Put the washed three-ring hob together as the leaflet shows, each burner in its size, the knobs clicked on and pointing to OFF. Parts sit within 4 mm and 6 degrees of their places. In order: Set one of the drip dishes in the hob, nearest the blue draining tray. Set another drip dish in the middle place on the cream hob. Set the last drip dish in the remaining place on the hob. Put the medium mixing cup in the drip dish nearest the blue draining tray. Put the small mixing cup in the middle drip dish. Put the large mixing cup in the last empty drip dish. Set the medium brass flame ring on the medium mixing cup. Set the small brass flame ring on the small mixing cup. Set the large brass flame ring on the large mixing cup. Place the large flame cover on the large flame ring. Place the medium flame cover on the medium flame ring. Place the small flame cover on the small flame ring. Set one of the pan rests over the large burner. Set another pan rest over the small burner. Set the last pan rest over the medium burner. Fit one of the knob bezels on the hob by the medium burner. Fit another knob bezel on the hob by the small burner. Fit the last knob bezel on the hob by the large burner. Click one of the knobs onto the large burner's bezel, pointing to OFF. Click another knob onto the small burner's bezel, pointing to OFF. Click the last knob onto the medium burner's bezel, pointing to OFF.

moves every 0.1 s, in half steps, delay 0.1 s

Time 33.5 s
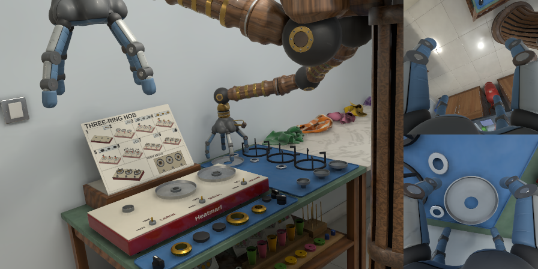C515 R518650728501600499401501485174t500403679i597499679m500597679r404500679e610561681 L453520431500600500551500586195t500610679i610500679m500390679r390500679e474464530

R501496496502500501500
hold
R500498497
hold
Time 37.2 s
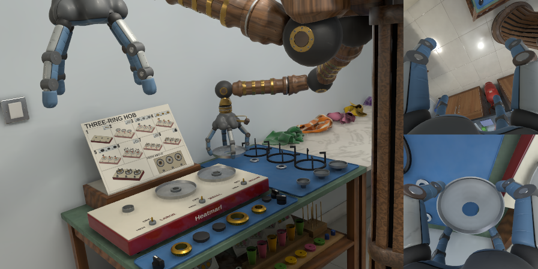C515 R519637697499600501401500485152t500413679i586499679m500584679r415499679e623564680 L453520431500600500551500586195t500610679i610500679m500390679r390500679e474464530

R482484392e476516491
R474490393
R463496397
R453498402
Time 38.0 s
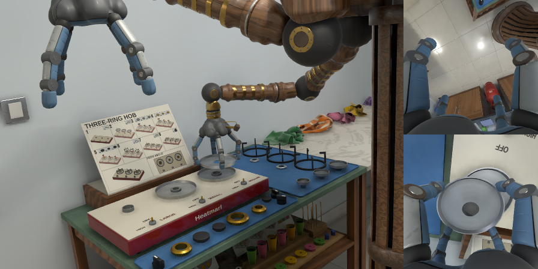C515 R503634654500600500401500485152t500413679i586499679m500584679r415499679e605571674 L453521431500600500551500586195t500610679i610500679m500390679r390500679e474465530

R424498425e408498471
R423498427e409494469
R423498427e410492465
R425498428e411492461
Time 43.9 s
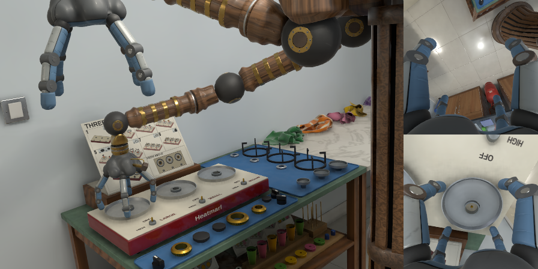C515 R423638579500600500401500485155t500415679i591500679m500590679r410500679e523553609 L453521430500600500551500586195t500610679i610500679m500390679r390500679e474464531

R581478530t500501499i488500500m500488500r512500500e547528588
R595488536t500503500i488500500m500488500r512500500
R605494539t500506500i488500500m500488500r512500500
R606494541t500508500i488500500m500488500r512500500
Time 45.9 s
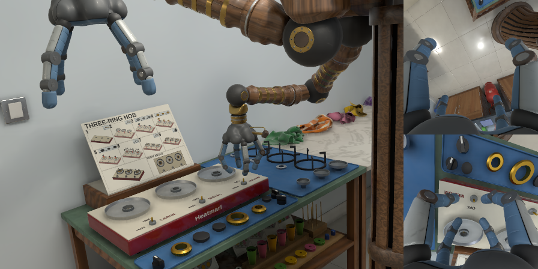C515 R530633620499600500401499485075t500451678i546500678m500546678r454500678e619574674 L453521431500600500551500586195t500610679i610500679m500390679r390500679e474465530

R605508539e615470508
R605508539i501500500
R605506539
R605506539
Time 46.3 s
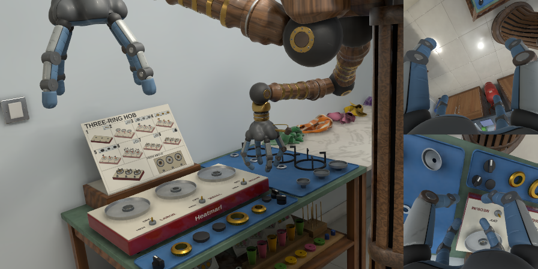C515 R552634629499600500401499485075t500452679i547500679m500547679r452500679e646568675 L453520431500600500551500586195t500610679i610500679m500390679r390500679e474465530

R603506538
R603506538
R603506538
R605506536
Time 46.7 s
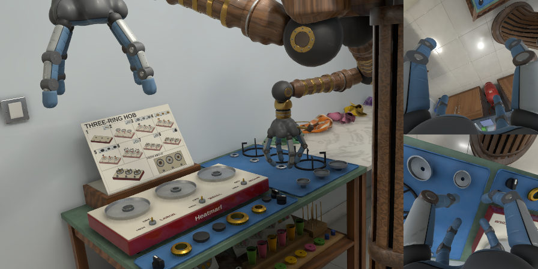C515 R575636638499600500401499485075t500452679i548500679m500547679r452500679e674557670 L453520431500600500551500586195t500610679i610500679m500390679r390500679e474465530

R594506533
R578504528e571440467
R569502526e543410494
R574510527e527378514
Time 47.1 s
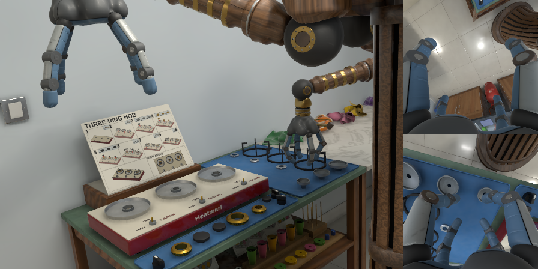C515 R595637645500600500401500485075t500452679i548500679m500547679r452500679e696544660 L454520431500600500551500586195t500610679i610500679m500390679r390500679e474465530

R580520529e516372515
R568530525e503408513
R543538514e486448520
R519532502e482484519
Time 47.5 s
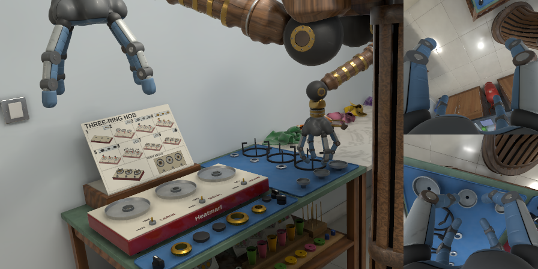C515 R611642652500600500401500485075t500452679i548500679m500547679r452500679e700519662 L453520431500600500551500586195t500610679i610500679m500390679r390500679e474465531

R506512499e488496511
hold
hold
hold
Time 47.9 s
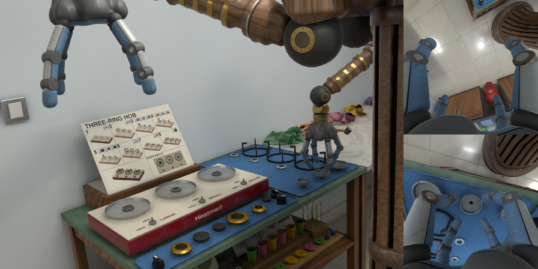C515 R613646652500600500401500485075t500452679i548500679m500547679r452500679e698517665 L453520431500600500551500586195t500610679i610500679m500390679r390500679e474465531

hold
hold
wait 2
R500500497
R497500495
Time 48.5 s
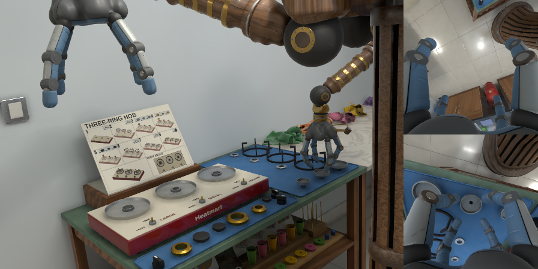C515 R613646652500600500401500485075t500452679i548500679m500547679r452500679e698517665 L453520431500600500551500586195t500610679i610500679m500390679r390500679e474465531

hold
R498498496
hold
hold
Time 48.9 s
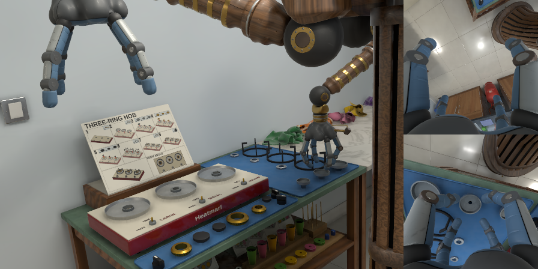C515 R612647652500600500401500485075t500452679i548500679m500547679r452500679e698518665 L453520431500600500551500586195t500610679i610500679m500390679r390500679e474465531

R500502497
R500520500e478502518
R500538500t500503500i498500500m500498500r503500500e463504529
R500544500t500508500i492500500m500492500r508500500e472518521
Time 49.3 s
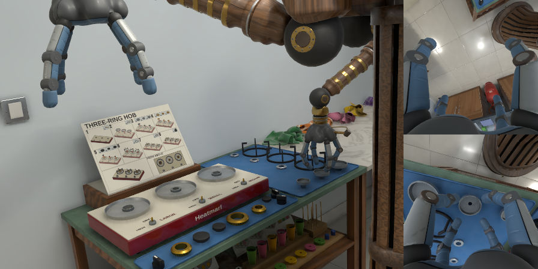C515 R612650652500600500401500485075t500452679i548500679m500547679r452500679e696518666 L453520431500600500551500586195t500610679i610500679m500390679r390500679e474465531

R500540500t500501500i498500500m500498500r502500500
R501522498t500505499i492500498m500492498r508500498
Rt500504500i497500500m500497500r503500500
Ri496500500m500496500r504500500
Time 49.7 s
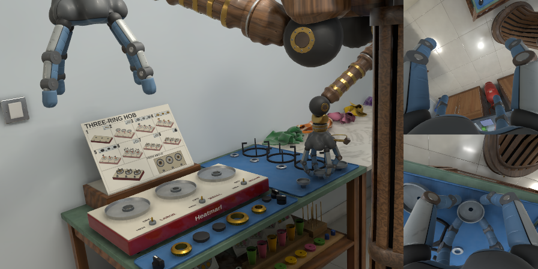C515 R612657653500600500401500485064t500457678i542500678m500541678r459500678e693522669 L453520431500600500551500586195t500610679i610500679m500390679r390500679e474465531

Rt500499500i501500500m500501500r500501500
R500498497t500504498i493500497m500493497r507500497
Rt500509496i487500495m500486495r514500495
Rt500512495i483500493m500483493r517500493
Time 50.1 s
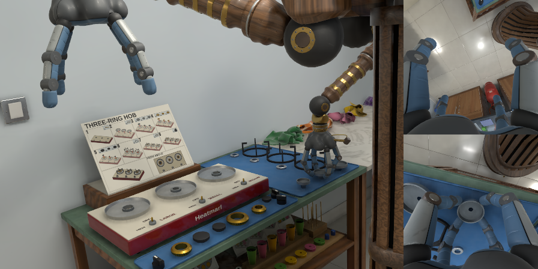C515 R612657652500600500401500485061t500459678i541500678m500540678r460500678e693522669 L453520431500600500551500586195t500610679i610500679m500390679r390500679e474465531

Ri484500494m500484494r516500494
R500494497
R490476497t500510496
R473458496
R443454494
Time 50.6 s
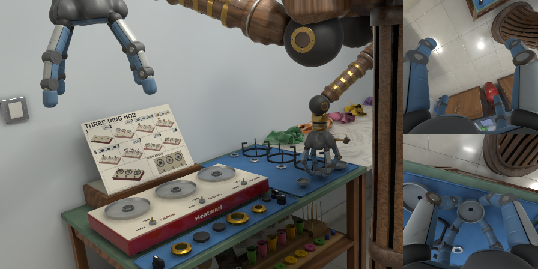C515 R611655652500600500401500485059t500460678i540500677m500539678r461500678e693521669 L453520431500600500551500586195t500610679i610500679m500390679r390500679e474465531

R415458493
R401466491
R397470493
R395472492
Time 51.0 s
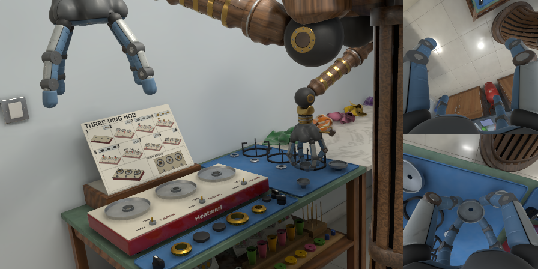C515 R595646651500600500401500485059t500460678i540500677m500539678r461500678e680522678 L453520431500600500551500586195t500610679i610500679m500390679r390500679e474465531

R398472492
R398472489
R397472490
R395472492e395508528
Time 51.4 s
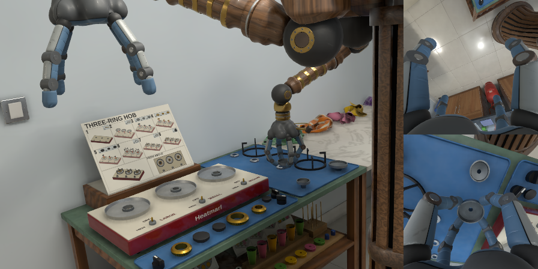C515 R572640650501600500401500485059t500460678i540500677m500539678r461500678e659527686 L453520431500600500551500586195t500610679i610500679m500390679r390500679e474465531

R397472490
R398472492
R398474492
R395478492
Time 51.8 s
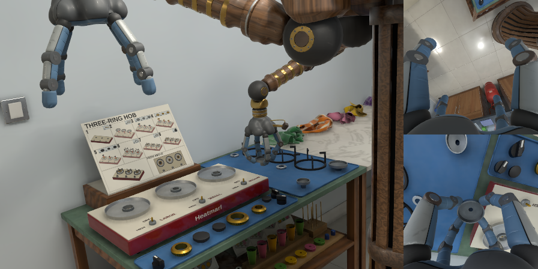C515 R548634649501600500401501485059t500460678i540500677m500539678r461500678e637529691 L453521431500600500551500586195t500610679i610500679m500390679r390500679e474465531

R394484491e393506501
R395488492e397504496
R395492492e398508489
R395498492e400514483
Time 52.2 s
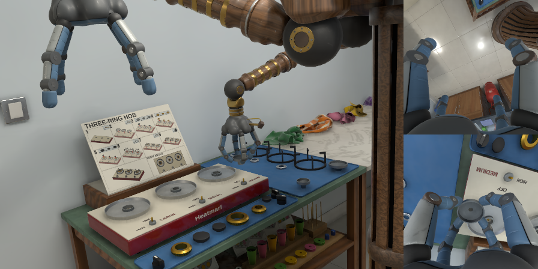C515 R525631647501600500401501485059t500460678i540500677m500539678r461500678e614530692 L453520431500600500551500586195t500610679i610500679m500390679r390500679e474465530

R403506493i485501494e408516479
R430516494
R457522496
R483516499
